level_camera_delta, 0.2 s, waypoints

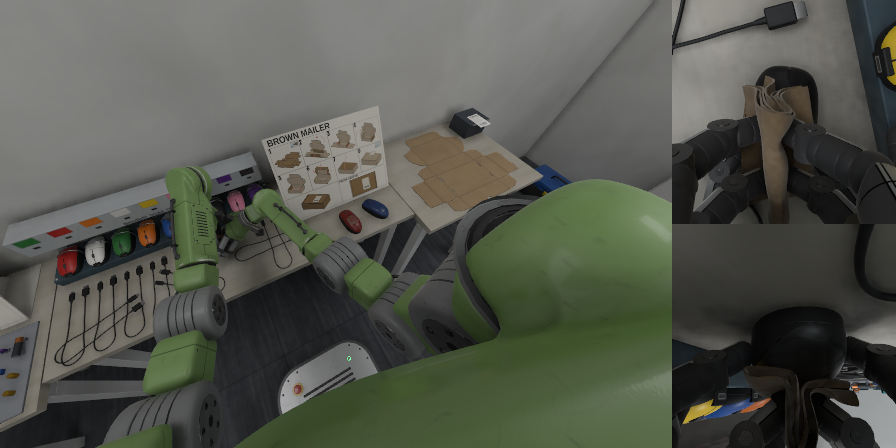R -398 678 389, -80 57 -16, 20 0 -98, 49, tips 19 -24 143, 18 41 149, -18 95 135, -18 -71 147. L -400 656 383, -20 98 -3, -19 -1 98, 2, tips 19 1 147, 18 -16 146, -18 -12 146, -18 6 147. Base. Camera 1490, 0 83 56, 100 0 0

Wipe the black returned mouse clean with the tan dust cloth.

R500501501500501500485t500515494i500478497m500500500r500494497 L511509503499500502498t500477485i500533482m500533481r500468479 B500500500
